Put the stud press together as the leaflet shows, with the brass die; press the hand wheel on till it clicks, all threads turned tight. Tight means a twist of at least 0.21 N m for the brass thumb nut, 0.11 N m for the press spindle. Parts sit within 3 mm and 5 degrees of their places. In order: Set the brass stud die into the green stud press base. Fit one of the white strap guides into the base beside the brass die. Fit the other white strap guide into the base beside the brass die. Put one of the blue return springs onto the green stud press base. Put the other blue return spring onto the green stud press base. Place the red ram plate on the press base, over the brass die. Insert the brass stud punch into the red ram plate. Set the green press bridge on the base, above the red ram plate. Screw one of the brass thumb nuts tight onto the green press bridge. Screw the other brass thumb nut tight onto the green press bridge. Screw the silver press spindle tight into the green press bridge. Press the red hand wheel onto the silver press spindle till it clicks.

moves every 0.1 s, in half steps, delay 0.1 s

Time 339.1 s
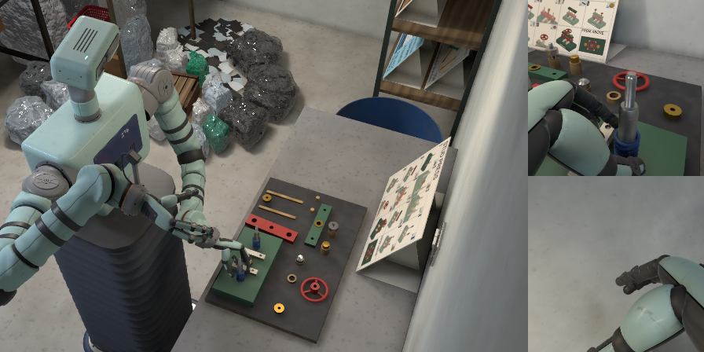C549 R472738434590528534533509406081t513490603i518589604m503590605e371760406 L487880490528570435408501461023t512485604i512436605m506464558e447858584

L497496503
L495482513m500500501
L490466524502500500500
L490462534506502499500e496500524
L490464543511506497500
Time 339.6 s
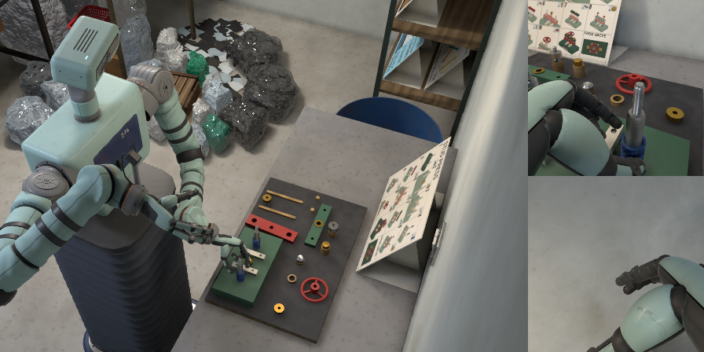C549 R472738434590528534533509406081t513490603i518589604m503590605e371760406 L486876494528571435408501461023t512485604i512436605m506464562e446858587

L490464557518508492500
L493466572527510490500
L497472578531512491500e508492553
L506476578531512491500e517486556
L518482577531512491500e523480557
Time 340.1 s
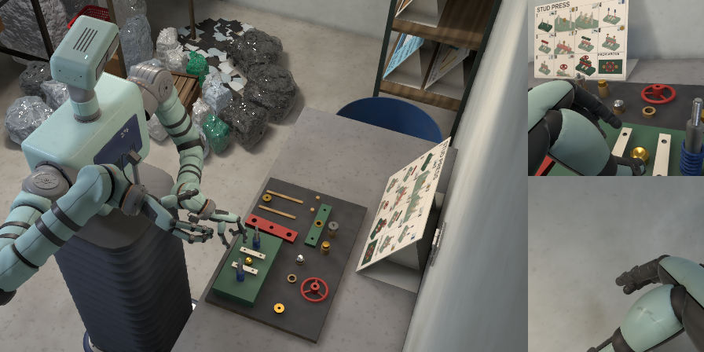C549 R472738434590528534533509406081t513490603i518589604m503590605e371760406 L484868512528582450405515472023t512485604i512436605m506464562e447856601

L529490575533514492500e528474560
L538500571533514490500e535466560
L544508564531512489500e540460555
L551518554531512491500e544458546
L555530544531512491500e545458534
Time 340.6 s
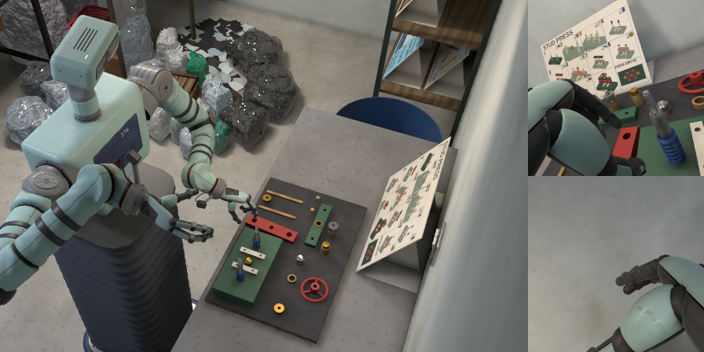C549 R472738434590528534533509406081t513490603i518589604m503590605e371760406 L495868531531591473405530492023t512485604i512436605m506464562e457846617

L557538535531512491500e544460523
L555540528529512493500e540464512
L546532524524510494500e531474508
L533522518518506494500e522482503
L514508510e512490501
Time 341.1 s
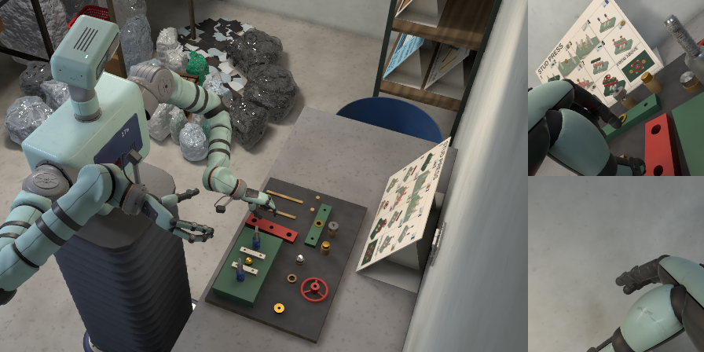C549 R473738434590528534533509406081t513490603i518589604m503590605e371760406 L509879540536593494408537510023t512485604i512436605m506464562e467838620

L503500505502502500500e504496501
hold
hold
hold
hold
Lt500501500i500499500m500500501
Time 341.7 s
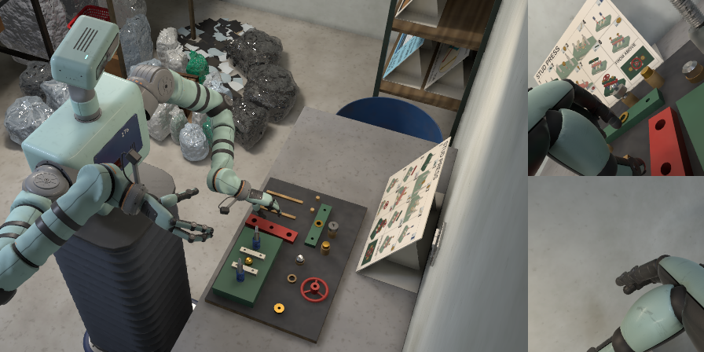C549 R472738434590528534533509406081t513490603i518589604m503590605e371760406 L511880541536593496408537512023t512485604i512436605m506464562e467838620

Lt500506501i501493501m499499510
L498496501t500515501i504486501m498488530
Lt501521499i504480499m499469539
Lt501519498i505483498m501451532
Li505488498m501461515
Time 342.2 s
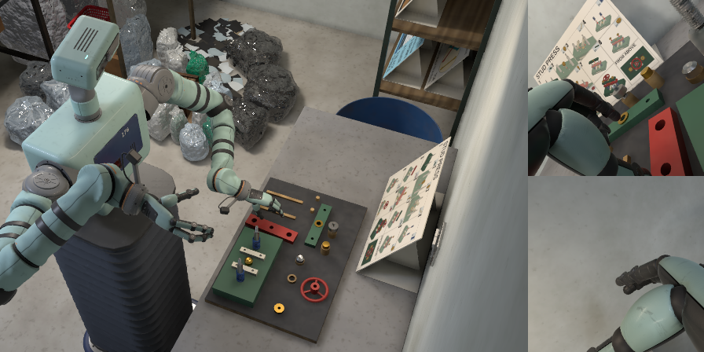C549 R472738434590528534533509406081t513490603i518589604m503590605e371760406 L511880541536593495408537512056t512501605i516419606m504447597e467838620

Lm501476503
Lm501488499
Lt500501500
hold
L500500500t500491501i500505501m500507500
